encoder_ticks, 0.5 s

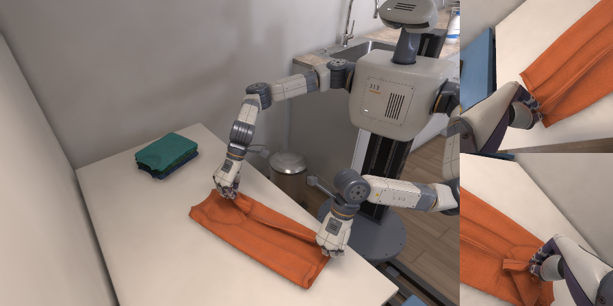R joints 79 37 -75 73 62 -69 34, 708 -232 861, -9 0 -100, 99 5 -9, 0, tips 15 39 125, 22 52 126, 4 49 126, -13 47 122, -27 49 109. L joints 65 18 -55 74 45 -94 45, 647 98 824, -31 -2 -95, -95 -5 31, 0, tips 15 -38 125, 22 -51 126, 4 -49 126, -13 -47 121, -28 -49 109. Torso joints 584. Base. Camera 1179 300 1567, -54 -60 -59, -70 71 -8
2952,2471,1193,2880,2759,1265,2434,0,15,39,125,22,52,126,4,49,126,-13,47,122,-27,49,109,2791,2250,1425,2890,2559,981,2554,0,15,-38,125,22,-51,126,4,-49,126,-13,-47,121,-28,-49,109,584,0,0,2048

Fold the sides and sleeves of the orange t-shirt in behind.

2955,2374,1197,2687,2797,1272,2331,0,17,60,117,20,39,121,4,43,123,-13,47,122,-27,49,109,2823,2201,1430,2748,2594,976,2489,0,17,-58,117,20,-38,121,5,-43,123,-13,-47,121,-28,-49,109,584,0,0,2048
